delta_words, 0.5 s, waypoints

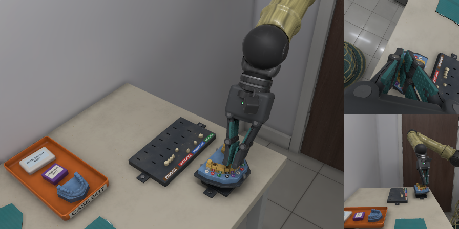R 99 540 513, -27 86 -43, -86 -1 52, 6. Base. Camera 635, -4 63 77, 100 6 0

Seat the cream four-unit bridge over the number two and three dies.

R left 1 up 11 away 1 tipaway 0 open 15 B500500500
